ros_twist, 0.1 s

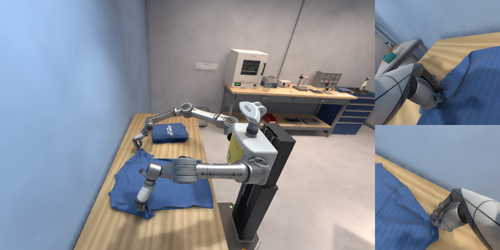R 801 -344 42, -8 15 -99, 99 -7 -9, 0, tips 18 47 134, 26 58 137, 3 49 134, -11 49 130. L 682 182 31, 0 0 -100, -42 -91 0, 0, tips 18 -45 133, 26 -60 136, 6 -59 135, -11 -59 132. Base. Camera 518 813 963, -8 -86 -50, -100 6 7

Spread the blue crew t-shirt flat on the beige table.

right_twist: {linear: {x: 0.000, y: 0.000, z: 0.000}, angular: {x: 0.00, y: 0.00, z: 0.00}}
right_gripper: {position: 0.000}
right_thumb: {thumb_x: 0.000, thumb_y: 0.000, thumb_z: 0.000}
right_index: {index_x: 0.000, index_y: 0.000, index_z: 0.000}
right_middle: {middle_x: 0.000, middle_y: 0.000, middle_z: 0.000}
right_ring: {ring_x: 0.000, ring_y: 0.000, ring_z: 0.000}
left_twist: {linear: {x: 0.000, y: 0.000, z: 0.000}, angular: {x: 0.00, y: 0.00, z: 0.00}}
left_gripper: {position: 0.031}
left_thumb: {thumb_x: 0.001, thumb_y: 0.031, thumb_z: 0.000}
left_index: {index_x: -0.001, index_y: -0.033, index_z: 0.000}
left_middle: {middle_x: 0.000, middle_y: 0.000, middle_z: 0.000}
left_ring: {ring_x: 0.000, ring_y: 0.020, ring_z: -0.017}
cmd_vel: {linear: {x: 0.000, y: 0.000}, angular: {z: 0.00}}
